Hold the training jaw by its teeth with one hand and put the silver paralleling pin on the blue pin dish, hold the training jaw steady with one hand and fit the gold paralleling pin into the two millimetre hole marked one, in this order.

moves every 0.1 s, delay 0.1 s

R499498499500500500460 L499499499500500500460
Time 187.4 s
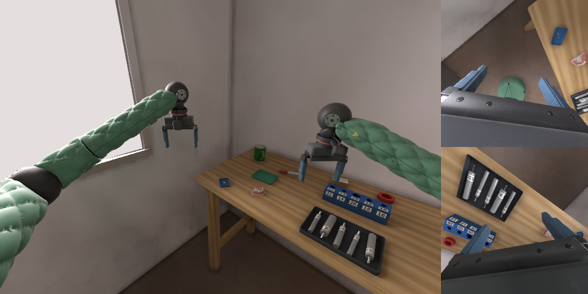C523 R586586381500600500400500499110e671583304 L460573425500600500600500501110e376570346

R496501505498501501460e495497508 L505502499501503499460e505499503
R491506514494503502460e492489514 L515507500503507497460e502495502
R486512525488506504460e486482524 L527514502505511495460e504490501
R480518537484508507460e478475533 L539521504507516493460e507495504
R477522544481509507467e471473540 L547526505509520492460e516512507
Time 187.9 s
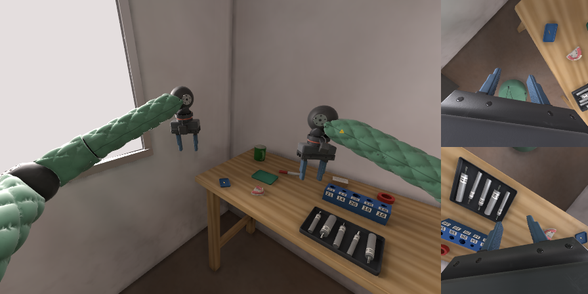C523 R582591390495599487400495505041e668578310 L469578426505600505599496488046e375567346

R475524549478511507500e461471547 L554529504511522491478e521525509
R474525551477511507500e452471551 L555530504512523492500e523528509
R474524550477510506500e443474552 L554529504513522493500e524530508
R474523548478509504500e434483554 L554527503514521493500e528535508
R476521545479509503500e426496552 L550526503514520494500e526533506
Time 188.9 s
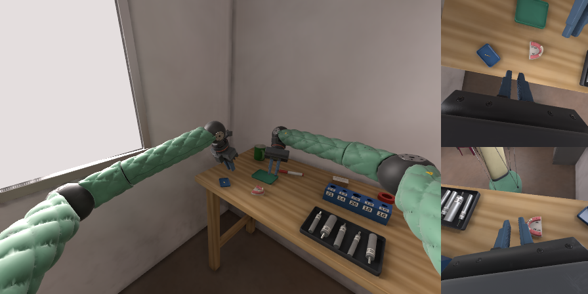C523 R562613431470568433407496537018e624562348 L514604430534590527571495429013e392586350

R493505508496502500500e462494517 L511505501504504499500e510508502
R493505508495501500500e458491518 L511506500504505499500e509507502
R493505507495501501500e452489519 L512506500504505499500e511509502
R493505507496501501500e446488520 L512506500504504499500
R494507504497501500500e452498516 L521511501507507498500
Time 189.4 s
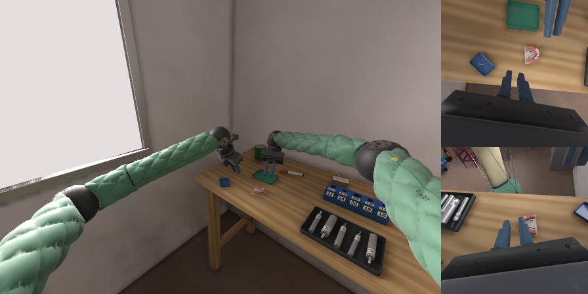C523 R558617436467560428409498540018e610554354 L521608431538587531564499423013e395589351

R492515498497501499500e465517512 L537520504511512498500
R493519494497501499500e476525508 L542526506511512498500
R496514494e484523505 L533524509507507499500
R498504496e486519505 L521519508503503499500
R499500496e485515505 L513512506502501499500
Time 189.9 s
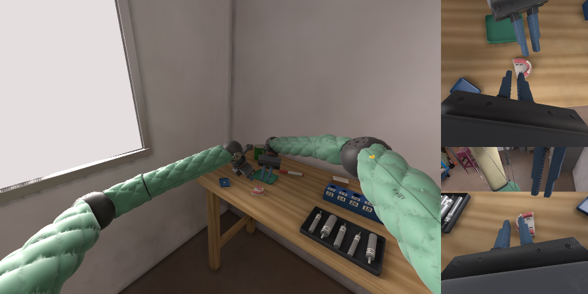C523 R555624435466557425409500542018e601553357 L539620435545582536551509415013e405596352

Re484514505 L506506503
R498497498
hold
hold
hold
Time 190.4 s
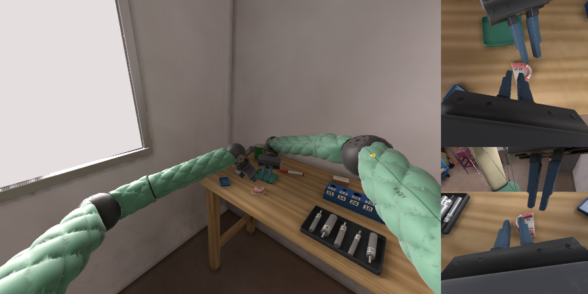C523 R555623435466557426409500542018e601551357 L542622436546581537551510415013e408597353

hold
hold
L498497498
hold
R500498498
hold
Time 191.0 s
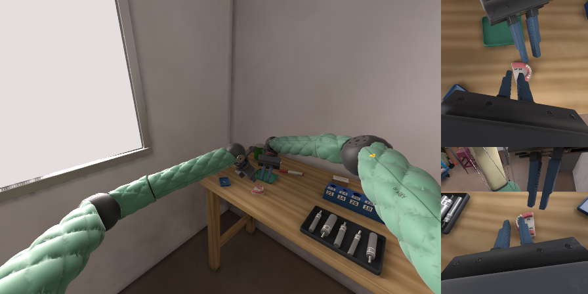C523 R555623435466557425409500542018e601552357 L541621436546581537551510415013e408597353

hold
R497500495501506500500 L500499500500505501500
R495501492501512500500 L502501502500511502500
R494503488500519500500 L504503505501518504500
R491507485500523501500 L505505507502523504500
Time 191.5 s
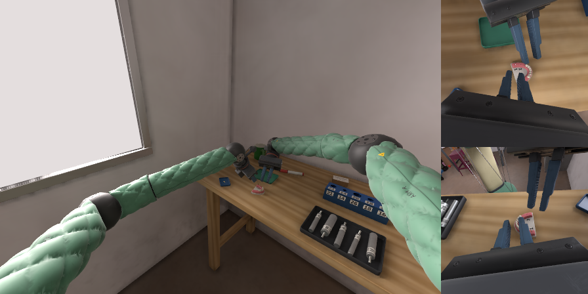C523 R554624434460558429413500549018e607550355 L542622436547582533544511411013e409597353

R493509488500518501500 L505506507502524503500
R495510493500510500500e511521497 L505506506502522503500
R496509497e499525503 L505507504501516502500
R499508498e492519505 L506508501501510501500
L506507499
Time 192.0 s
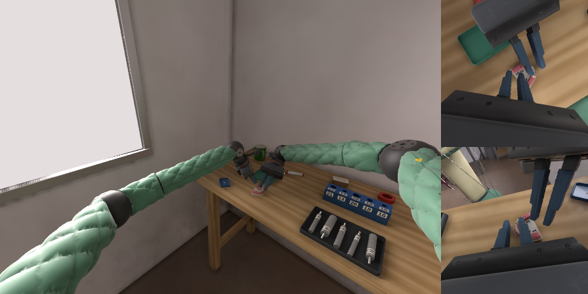C523 R551631429443558441428500570018e622552348 L545627441552584515505515401013e416596355

R499499498500500500482 L504502498500501500500
L501501498
R499498499 L500499499
hold
R500499499
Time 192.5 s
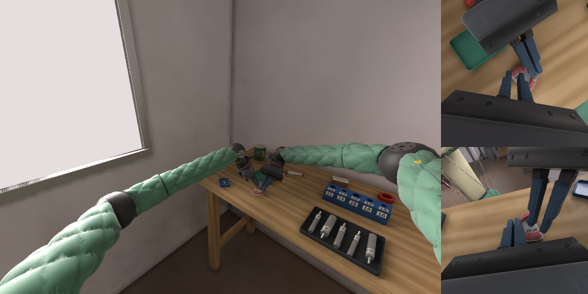C523 R551632429443557441428500570003e622553348 L547630440552584513501515401013e419598355

hold
R499500498
hold
hold
L499500499501500500500
L500501500
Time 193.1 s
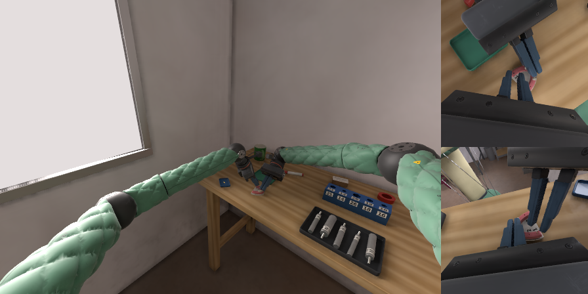C523 R551632429443557441428500570002e622554349 L547630440552584514501515401013e419598355

L500504501502500501500
L500505501
L500505500501500501500
L499503500
L499501499
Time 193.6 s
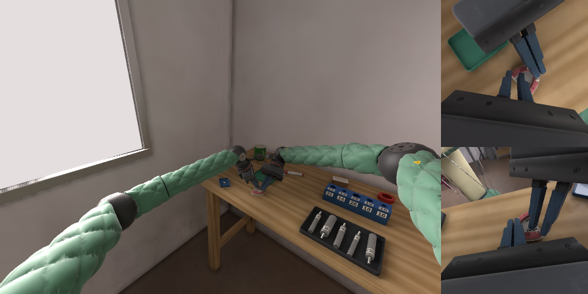C523 R551632429443557441428500570002e622554349 L548633441551585515501518402013e420598355

hold
L500499499500500500494
hold
L499498499
hold
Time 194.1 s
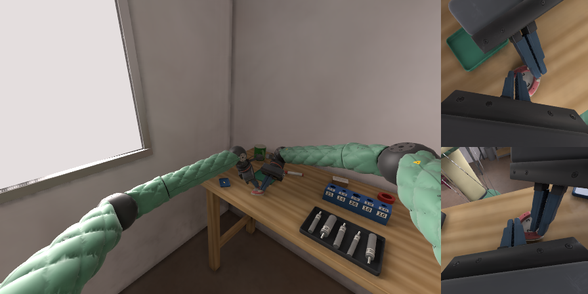C523 R551632429443557441428500570002e622554349 L548634441551585515501517402004e420599355

L499498499500500500495
hold
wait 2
L499497498
L499495498
L499492498
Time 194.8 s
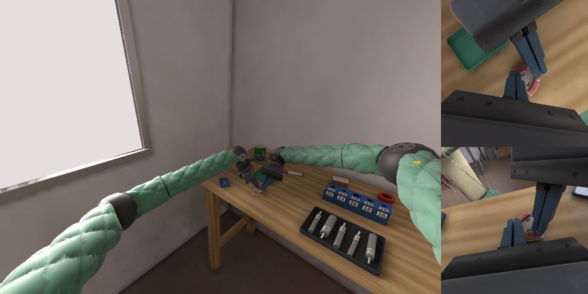C523 R551632429443557441428500570002e622554349 L547634441551585515501517402000e420599355

L499489497
L496487497501500500500
L493486498503501502500
L486486502507504508500
L481488506511506514500e500475506
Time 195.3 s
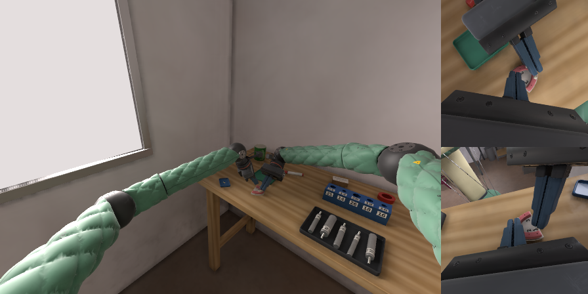C523 R551632429443557441428500570002e622554349 L546629441549585517500519402000e418596355

L476490509515509519500
L474493511516511522500
L472495512515511525500
L473497512514510526500
L472498512513511527500
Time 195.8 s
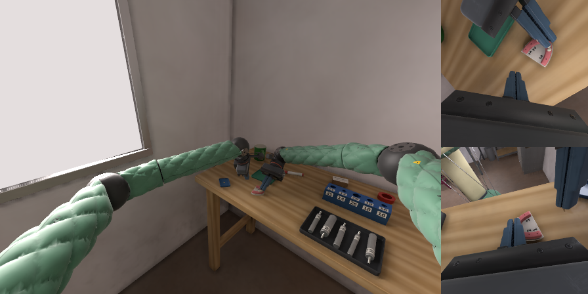C523 R551632429443557441428500570002e622554349 L534625446521592534473539412000e415580358

L472499512511511528500
L473500512509510528500e517478504
L473501512507510529500e520479504
L474502511505509528500e522484504
L475504510504508527500
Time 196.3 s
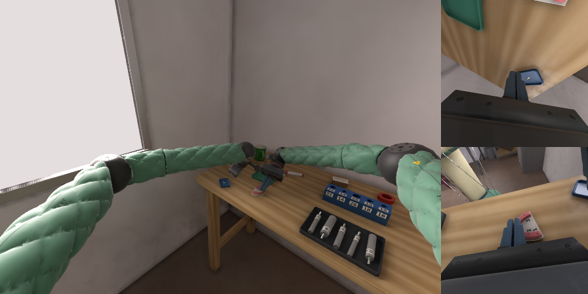C523 R551632429443557441428500570002e622554349 L519626453483584551436530429000e420566360

L477505510503507526500
L479507508502505523500
L486509505501503515500
L494507502500501507500
L497504500500500503500
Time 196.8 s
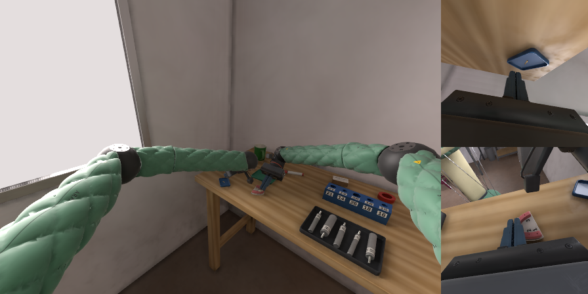C523 R551632429443557441428500570002e622554349 L508630459456568559421502439000e427560361

hold
hold
hold
L499501499
L499503499
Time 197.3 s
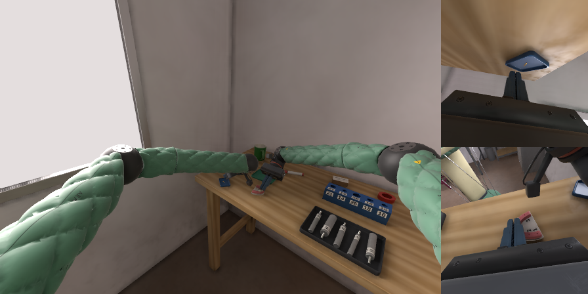C523 R551632429443557441428500570002e622554348 L507631459454567559421500439000e428561361

L499506499
L499507500500501499500
L499506500
L498503499500500500500
hold
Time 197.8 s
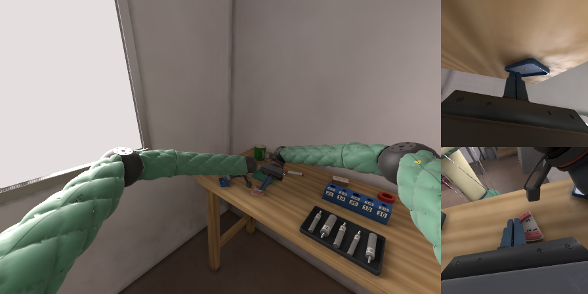C523 R551632429443557441428500570002e622554348 L507635459455567559421501439000e428563361

L499499499500500500510
L500498499500500500507
hold
hold
hold
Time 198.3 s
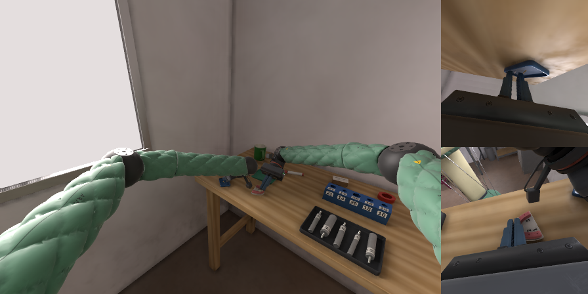C523 R551632429443557441428500570002e622554348 L507635459455567559421500439007e428563361

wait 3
L499497499
L498495498501500500507
L498493495503500502500
L497494492505500504500e507498502
L497496489507500505500e507499502
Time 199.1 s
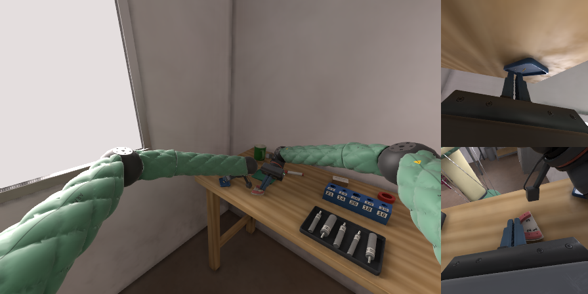C523 R551632429443557441428500570002e622554348 L507634459454566560421500439007e427562361

L497497488508500506500
L497499491506500505500
L498499495
hold
hold
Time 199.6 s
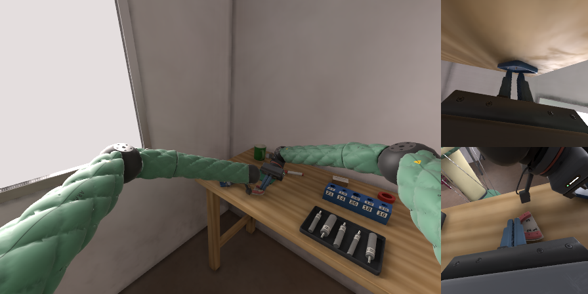C523 R551631429443557441428500570002e622554349 L506633454449555567420500439013e428559361

hold
L500500499
L500501499
L499502499
L499503499501501500500
L499503499
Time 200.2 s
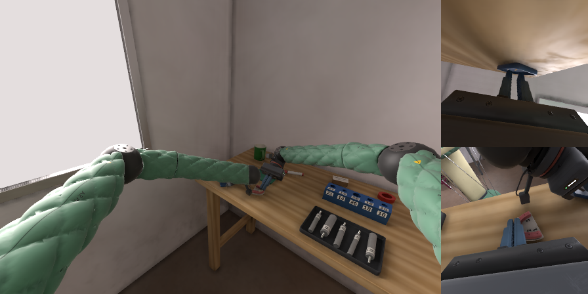C523 R551631429443557441428500570002e622554349 L506634454449555566421500439013e428560361

L499502499
hold
L499501499500500500494
hold
L499501499499500500500
hold
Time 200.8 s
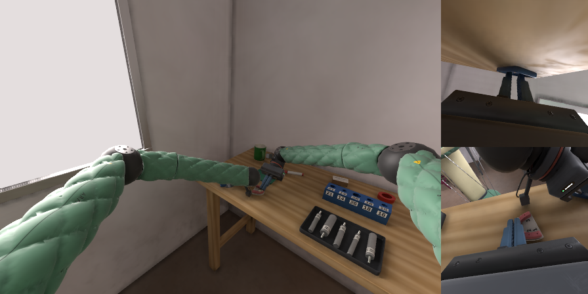C523 R551632430443557441428500570002e622554349 L506635454450554568420501440011e428561362

hold
hold
L499501499500500500497
hold
hold
hold
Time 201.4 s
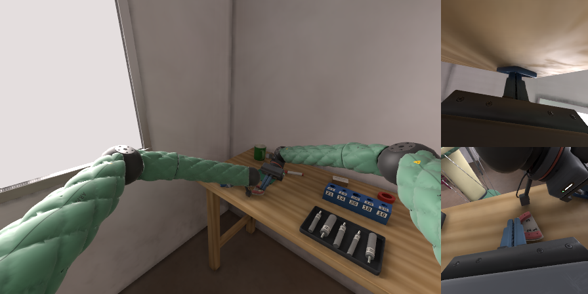C523 R551632430443557441428500570002e622554349 L506635454449554567420500440001e428561362

L499499499
L499496499
L499491499
L500485498500500498500
L505482496499499492500
L511482495499499484500
L518486493498498475500e485512498
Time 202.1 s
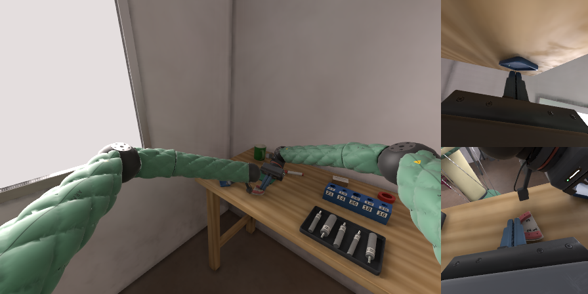C523 R551631429443557441428500570002e622554349 L507630454452557567420504439001e426559361

L524490490497497467500e483517498
L526492490495495465500e483524497
L527493490493494465500
L527495489490493465500
L526495490488493466500
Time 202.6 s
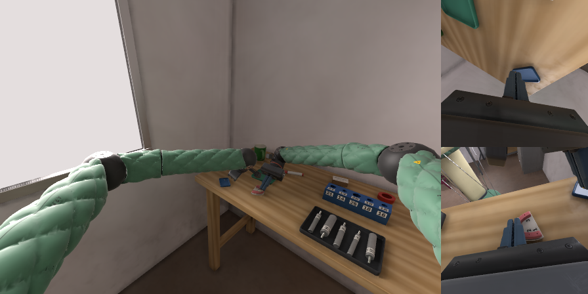C523 R551631430443557441428500570002e622554349 L520625449487580559439541432001e415566360

L528497489486492467500
L527498489484491468500e501537495
L526500490482491470500e505536495
L526501490480492471500
L526503489480492474500
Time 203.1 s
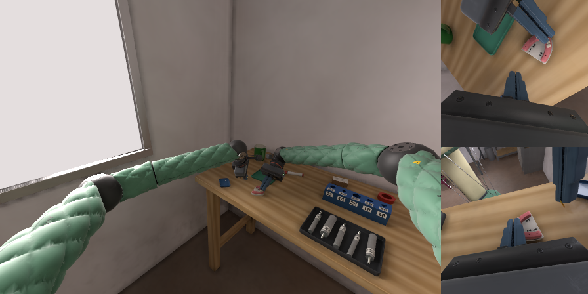C523 R551632430443557441428500570002e622554349 L535625444531588536480544412001e410584357

L523503491480493477500
L518507494485496484500
L512510497492498491500
L506508499497499496500
L502506500
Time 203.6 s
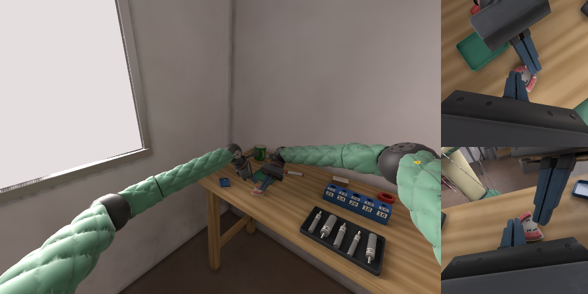C523 R551632429443557441428500570002e622554349 L546628441559580515501518402001e415600354

L500501500
hold
hold
L499499499
L499500499
L499501499
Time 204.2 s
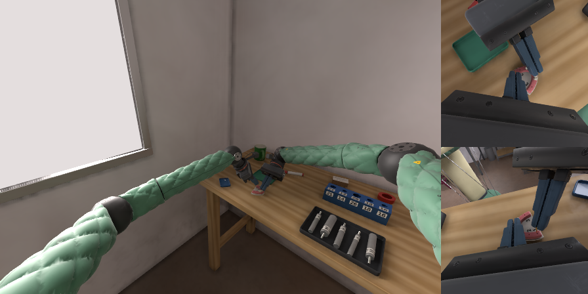C523 R551632429443557441428500570002e622554349 L547630441559579515501518402001e416601354

L499501499
hold
L499499500
hold
hold
